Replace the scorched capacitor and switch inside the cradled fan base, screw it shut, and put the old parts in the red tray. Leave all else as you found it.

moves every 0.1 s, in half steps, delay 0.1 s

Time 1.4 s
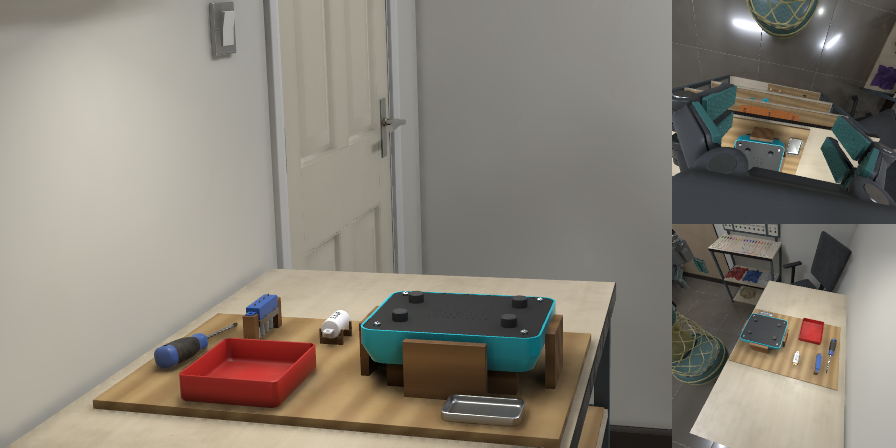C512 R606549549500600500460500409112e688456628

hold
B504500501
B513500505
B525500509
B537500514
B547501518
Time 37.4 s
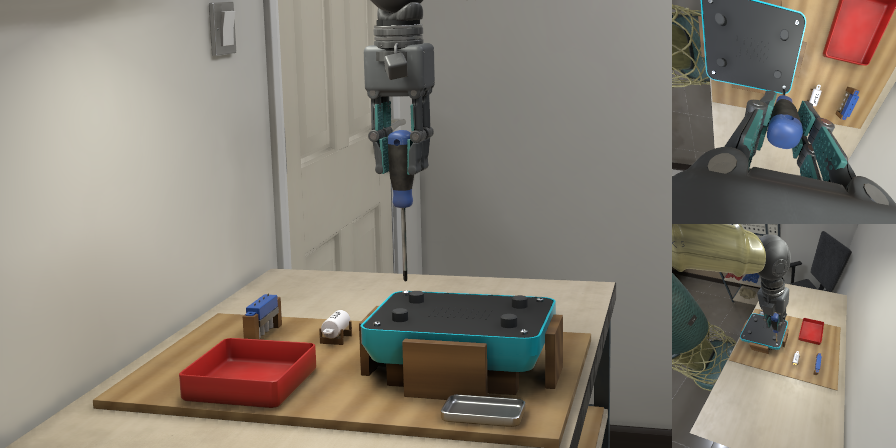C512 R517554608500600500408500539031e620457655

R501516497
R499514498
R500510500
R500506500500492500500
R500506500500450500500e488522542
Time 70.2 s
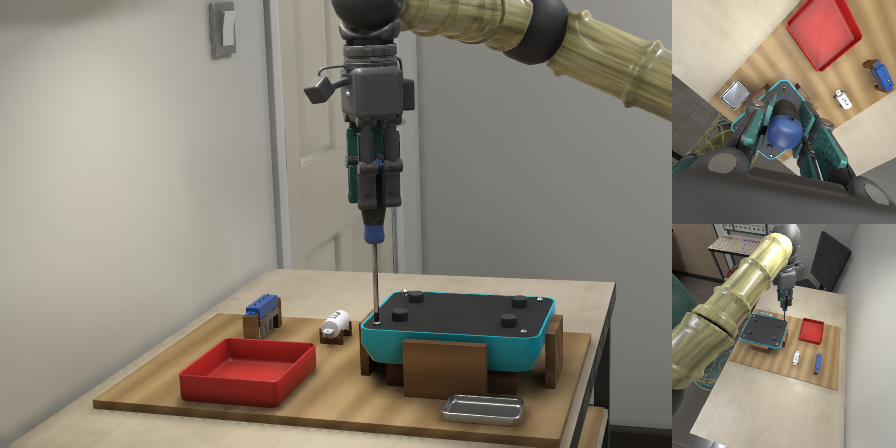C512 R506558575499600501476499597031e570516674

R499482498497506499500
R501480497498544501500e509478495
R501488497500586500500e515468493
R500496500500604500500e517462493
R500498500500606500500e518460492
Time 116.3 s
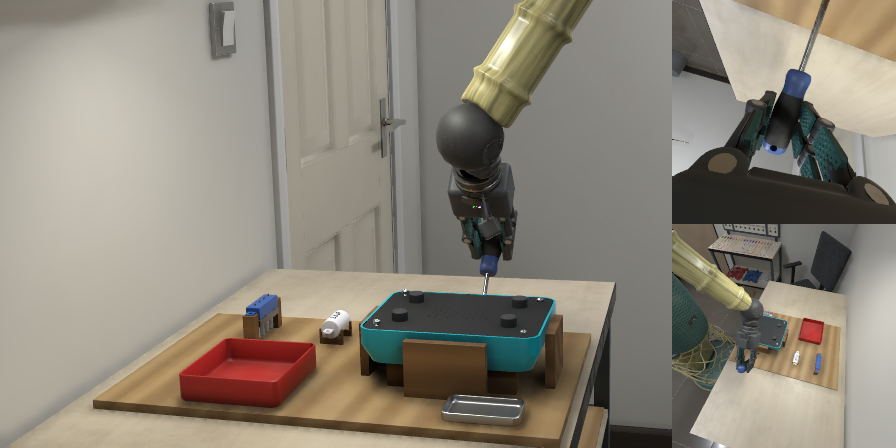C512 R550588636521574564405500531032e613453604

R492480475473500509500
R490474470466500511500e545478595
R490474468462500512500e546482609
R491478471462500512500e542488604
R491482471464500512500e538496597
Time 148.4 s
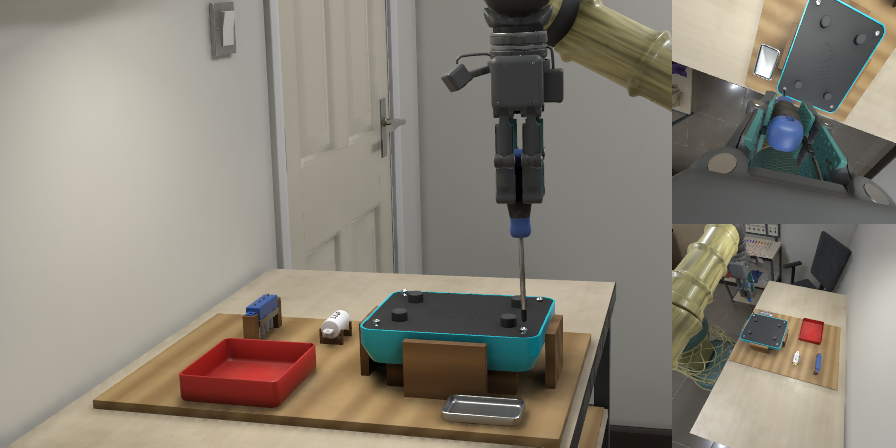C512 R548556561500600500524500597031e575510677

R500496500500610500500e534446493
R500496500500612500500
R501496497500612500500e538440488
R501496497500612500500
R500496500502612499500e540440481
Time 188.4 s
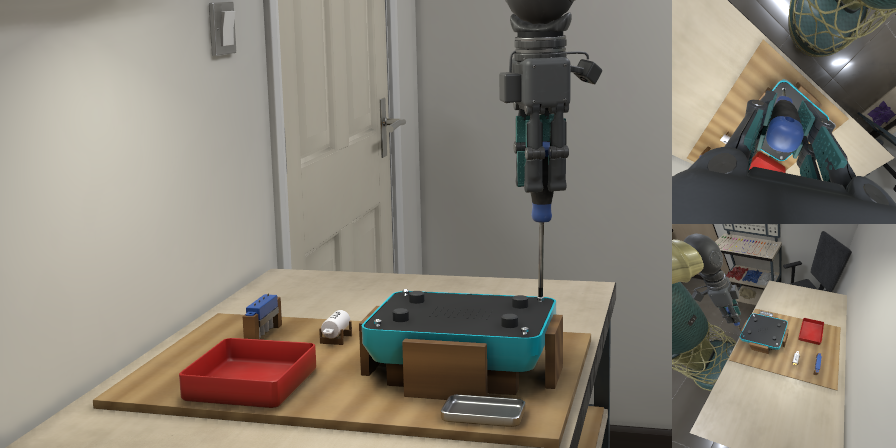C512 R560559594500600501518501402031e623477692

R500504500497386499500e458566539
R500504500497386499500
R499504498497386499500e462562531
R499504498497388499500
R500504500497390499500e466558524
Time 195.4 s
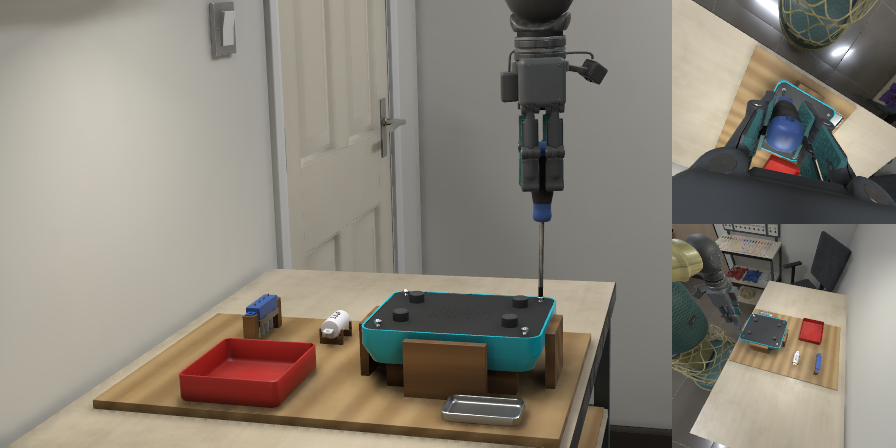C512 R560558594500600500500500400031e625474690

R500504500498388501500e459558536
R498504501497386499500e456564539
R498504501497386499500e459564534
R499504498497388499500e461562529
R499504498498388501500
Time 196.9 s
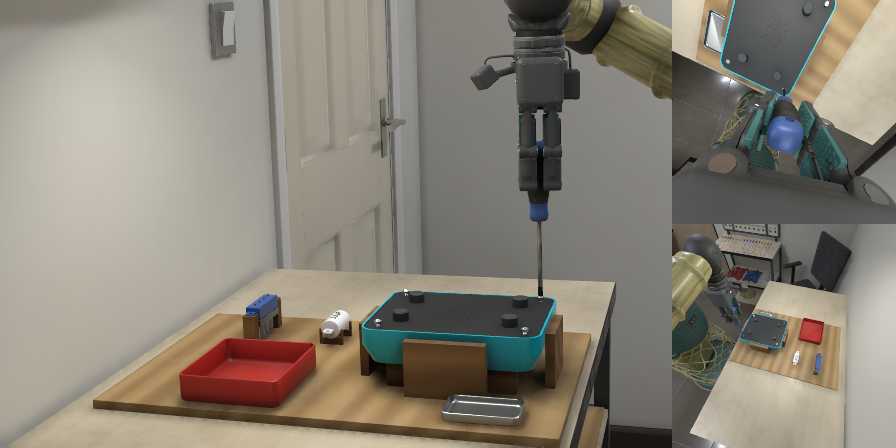C512 R559558595500600500504500600031e599515707

R499504498500402500500e473546500
R500504500499440498500
hold
hold
hold
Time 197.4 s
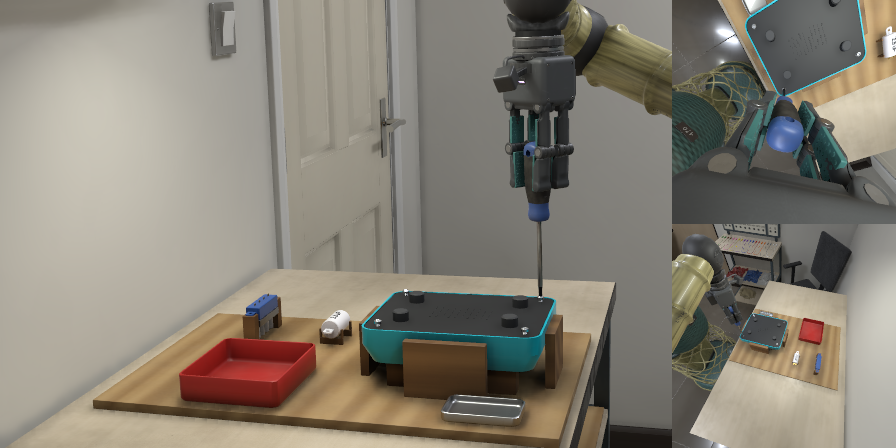C512 R559558595500600500450500587031e594523707

R499492498
R499480498500508500500
R501482497500544500500e512474498
R502490499500584500500e520464498
R500496500502604499500e527454498
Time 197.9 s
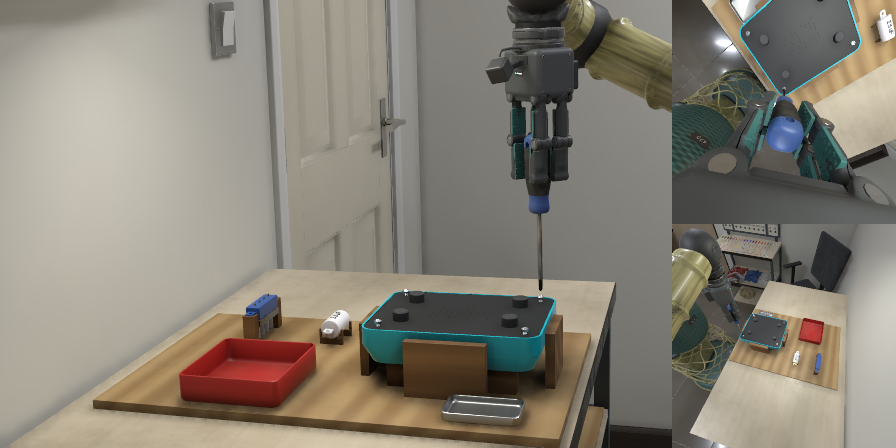C512 R559556594500600500471500596031e595520707

R500496500500608500500
R501496497500608500500e530452495
R502496499500606500500
R500498500500606500500e531452492
R500496500500608500500
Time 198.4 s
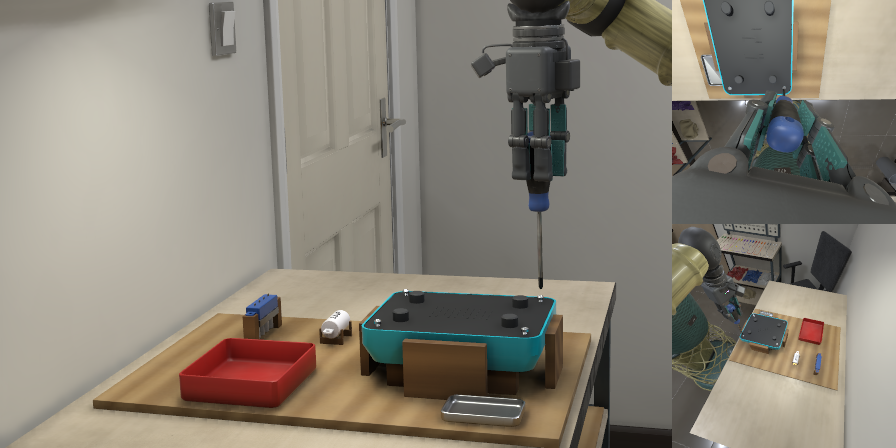C512 R559555595500600500566500576031e603507706

R501496497502608499500e529452486
R501496497502610499500
R499498498500612500500e532450483
R500496500500612500500
R502496499500612500500e537448478
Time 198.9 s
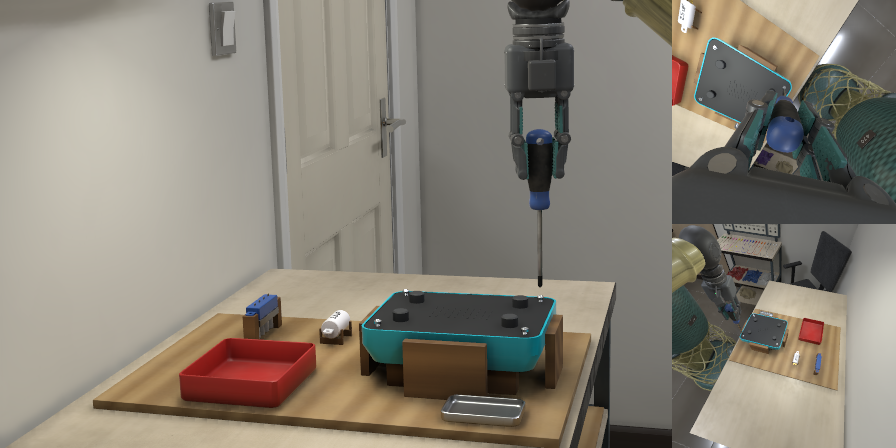C512 R559555594500600500598500482031e612494702

R502496499500614500500
R502496499500612500500e539444471
R500496500502614499500e538444467
R499496498502616499500
R499496498500618500500e546438454
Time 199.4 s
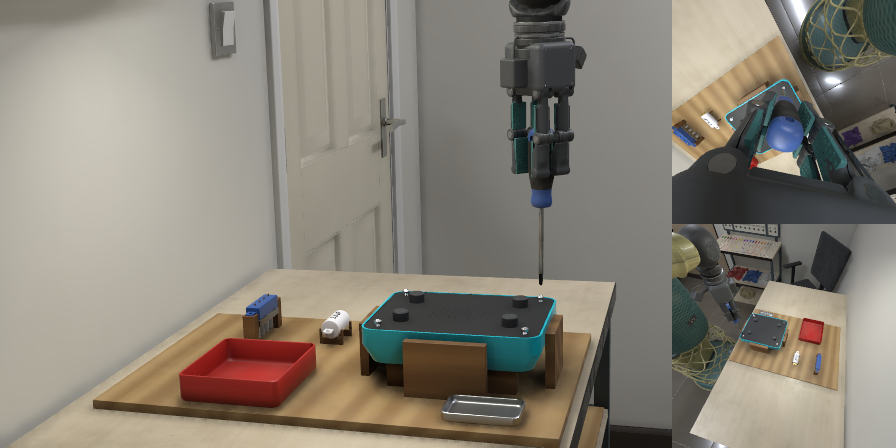C512 R560554594501600500531500405031e622479694

R501494497500618500500e548440453
R502496499500618500500e549440444
R500496500502618499500
R500496500502616499500e552438427
R501496497503620501500e555440422
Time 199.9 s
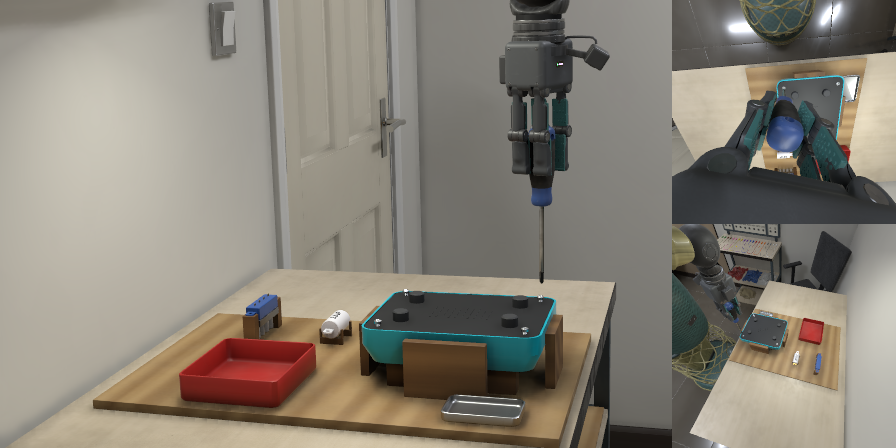C512 R560553594501600500428500430031e636462680

R500496500501618502500
R500496500500612500500e554444407
R500496500500574500500
R500498500501528502500
hold
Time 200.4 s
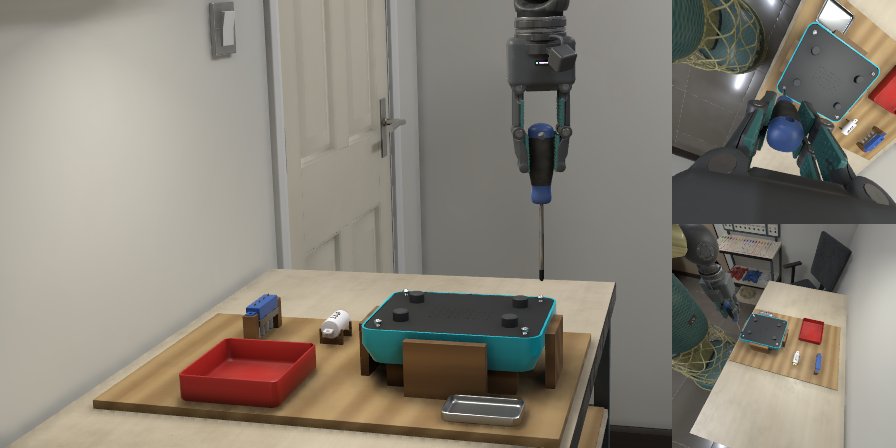C512 R560553594500600500400500510031e649448658

R501500502500500500500
hold
R499506496e487506511
R497514499e477512520
R497520503e478514522
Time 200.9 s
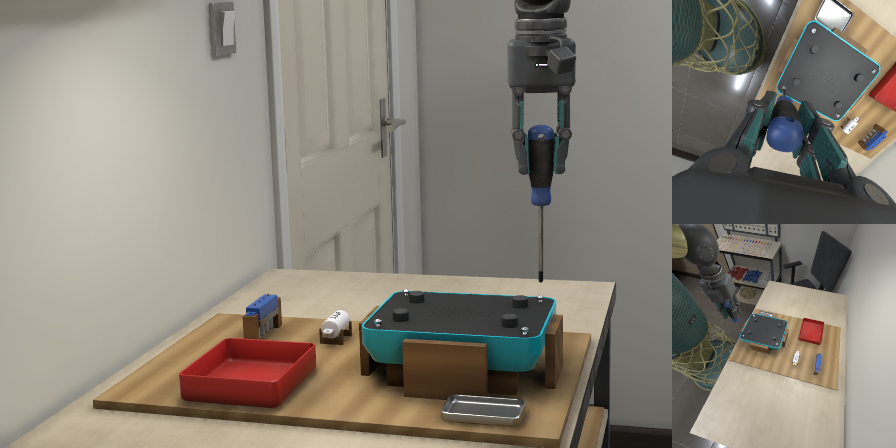C512 R560553594500600500401500512031e649448658

R500518500e480516521
R501514497e481514521
R501512497e481514521
R500512500e481514521
R500508500499494498500e483516524
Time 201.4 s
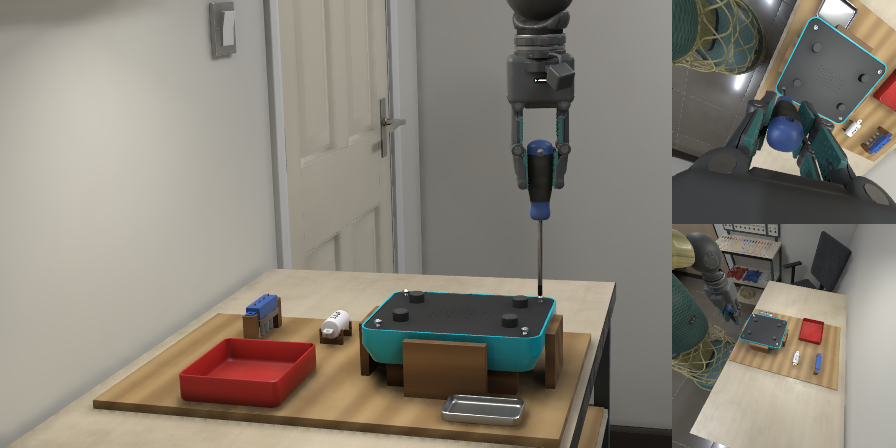C512 R560558594500600500401500512031e643451664

R500506500500456500500e469532548
R500506500500410500500
R498506501499386498500e447566582
R498506501499380498500
R500504500497380499500e447570572
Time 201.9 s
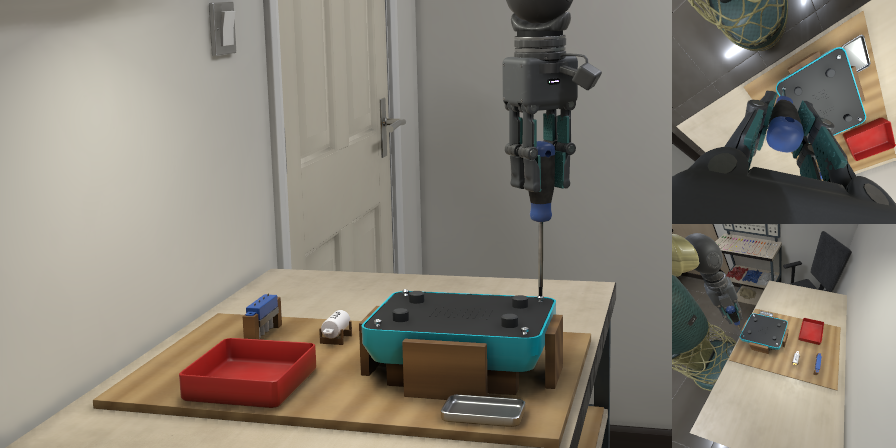C512 R559558594500600501415500447031e635461678

R501504497498382501500e449568565
R500504500498394501500
R500504500498406501500
R499504498500406500500
R501504497500398500500
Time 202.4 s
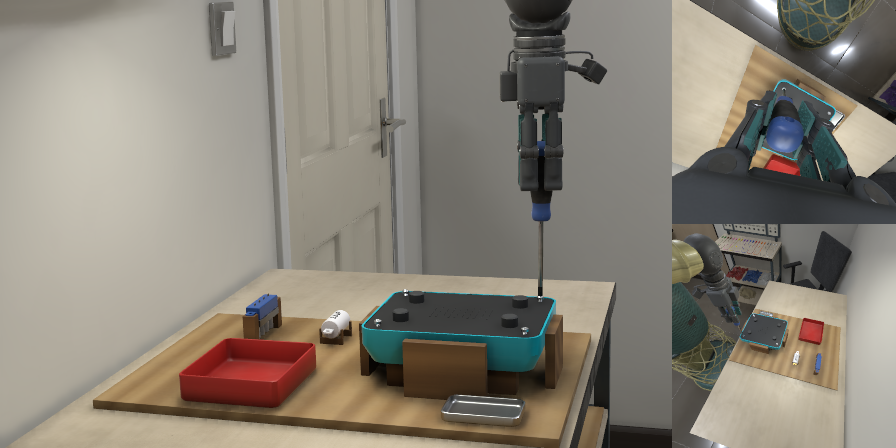C512 R560558594500600500498500400031e623477693

R500504500499390498500e462554533
R500504500497386499500
R500504500497386499500e461560529
R500504500500388500500e462560527
R499504498500388500500
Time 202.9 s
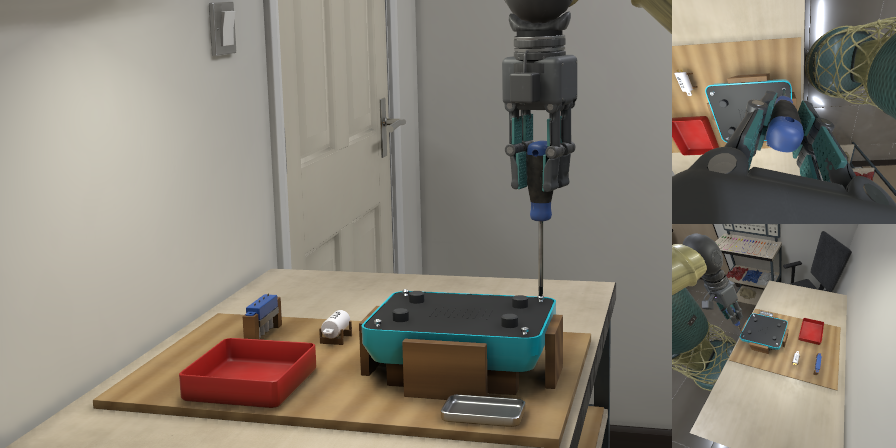C512 R560558594500600500585500447031e614490700

R500504500497388499500e464556520
R500504500498388501500
R500504500500390500500e467554515
R501504497500392500500
R499504498499390498500e470552510
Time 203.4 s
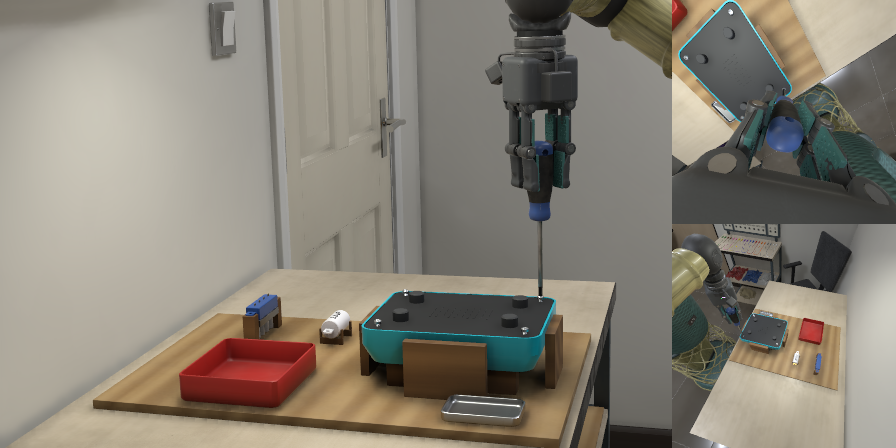C512 R560558595500600500589500545031e606504705

R500504500499392498500e469552508
R500504500498392501500
R499504498498392501500e470550505
R499504498500390500500
R499504498500392500500e471550501
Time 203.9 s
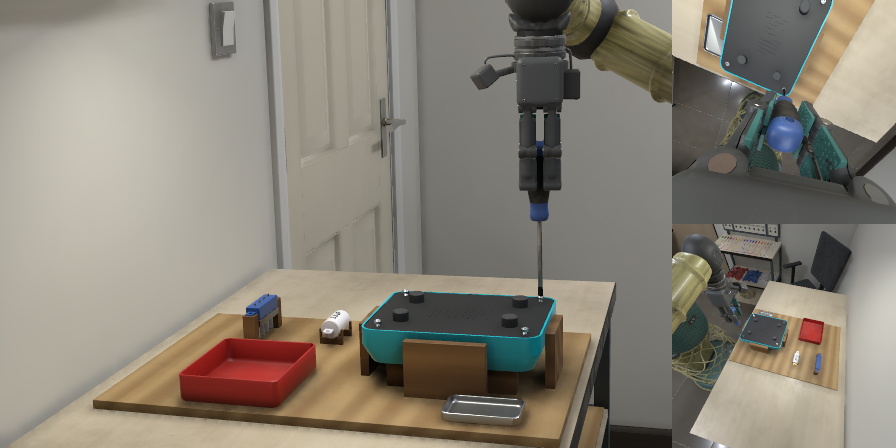C512 R559558595500600500508500600031e598517707

R499504498500396500500
R500504500499432498500
R500504500499474498500
hold
hold
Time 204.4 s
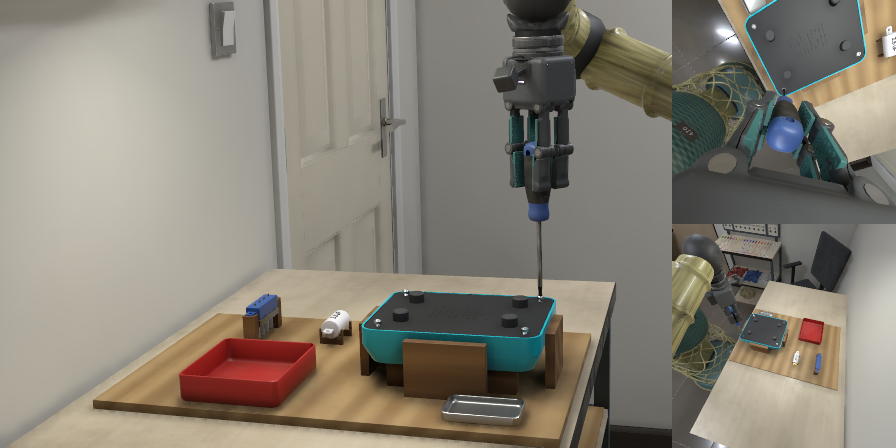C512 R559558595500600500450500586031e593525707

R501496497500468500500e489516497
R501490497500434500500
R499484498500422500500e479528492
R499482498500428500500e480524492
R503482501500454500500e490512495
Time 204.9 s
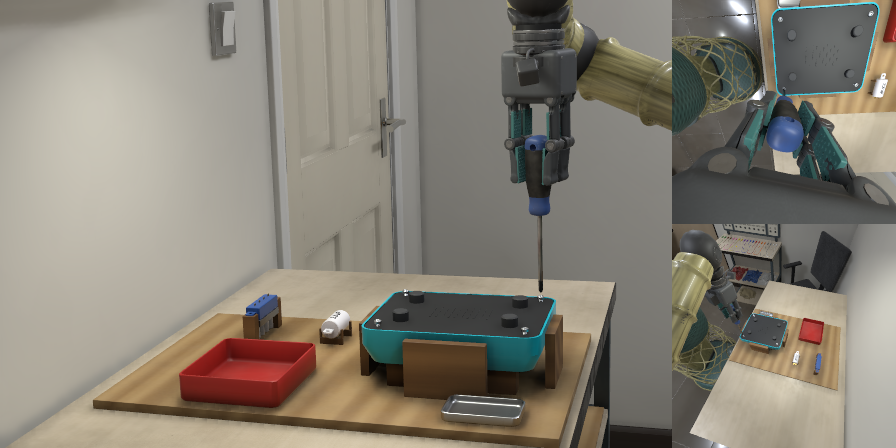C512 R559556595500600500421500561031e590529707

R506482504
R513486515
R519494525500504500500
R524498534498526501500
R527498538496552501500e555490541
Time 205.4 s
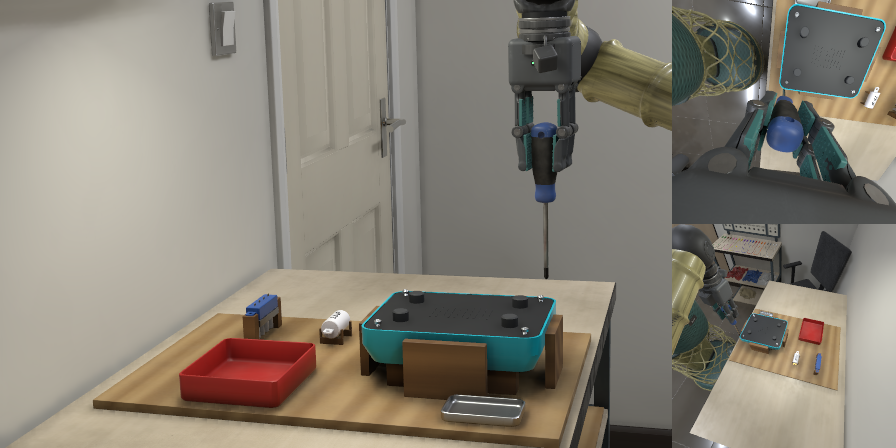C512 R562553599500600500412500547031e592530709

R531498538496574506500e567484544
R537500536494592508500e575480545
R540502531494600508500e575472537
R539504523497600509500e565466525
R535510512499598511500e550462511
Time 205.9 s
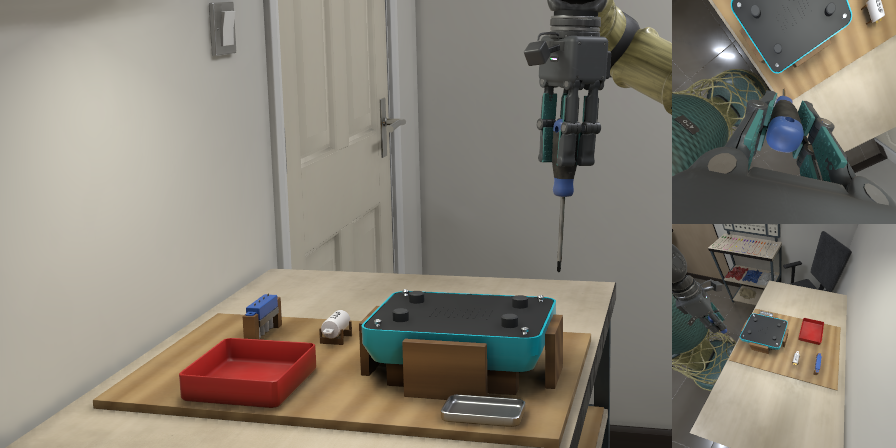C512 R572554609491600497471500596031e611526720

R530516503501596510500e534456500
R522520495503594510500e512452486
R515524487505594509500e495444472
R506526479507592508500e478440457
R496526476507592508500e468438445
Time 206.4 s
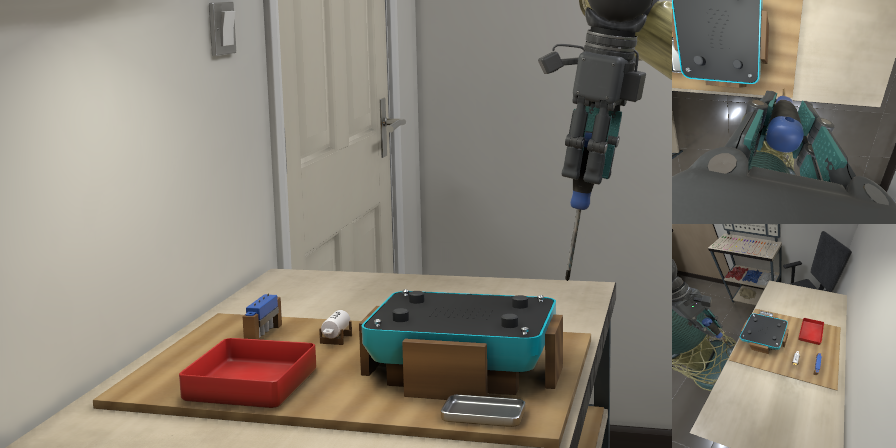C512 R578558609484598510549499587031e617513718

R487530473508594506500e458440436
R478530471510598505500e453440427
R469530474512600505500e452446423
R462532479513602502500e454456429
R456532489513600500500e460472441
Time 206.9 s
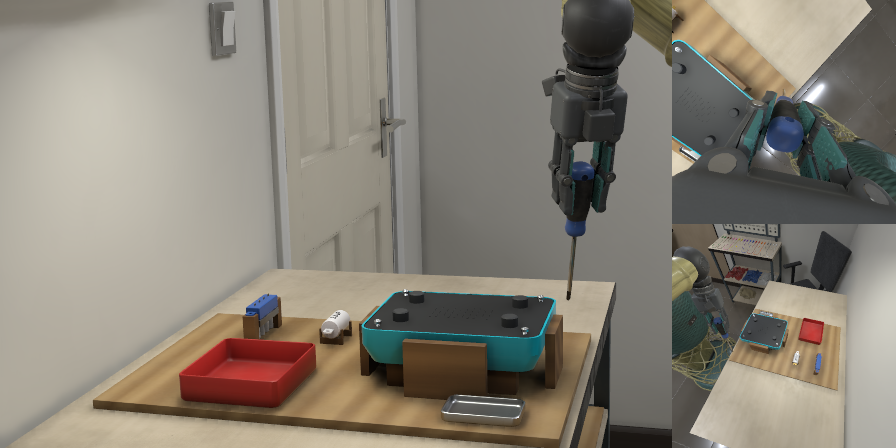C512 R572567601499595530600499505031e606497700

R451534499512600498500e466484454
R448532508511598496500e476494472
R449532518509600495500e486502490
R453532532508600493500e499510509
R460530544508600491500e510516526
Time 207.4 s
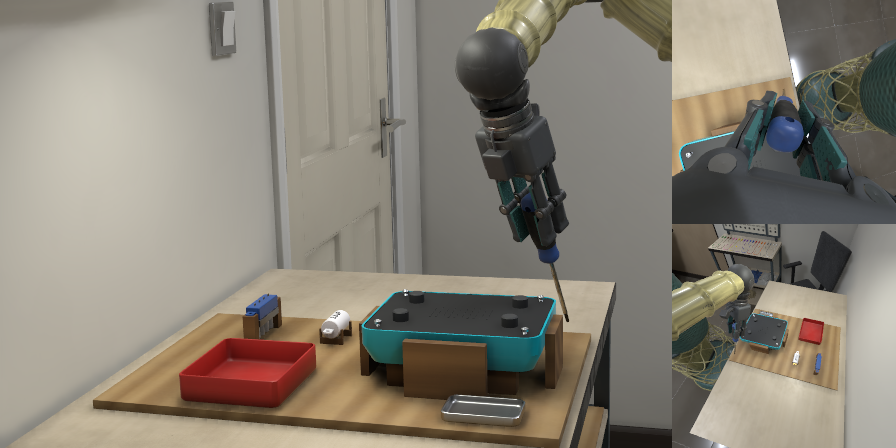C512 R559577603532591525562499422031e598494690

R467526555505600490500e527520544
R475520560503600491500e546520559
R487516557501586491500e553520559
R497512543500560494500e544516547
R499508523501536496500
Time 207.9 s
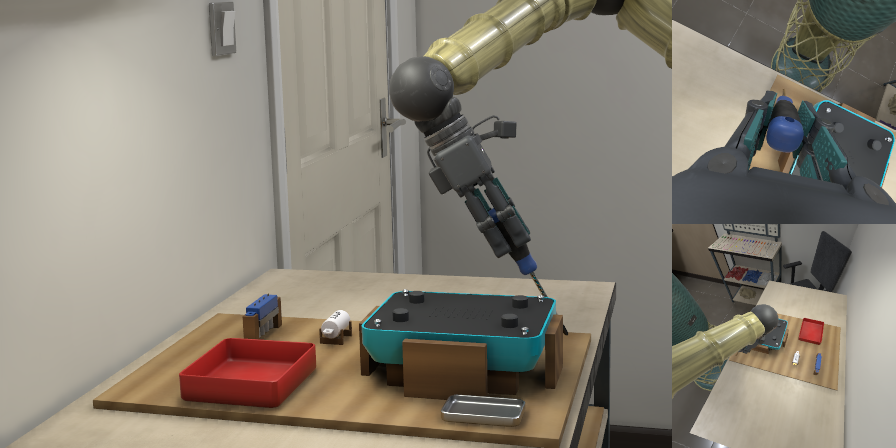C512 R552583618548587490480500402031e606499702

R500504506
R492508502501502504500
R479516507503500510500
R470526510505500515500
R466534511508498525500
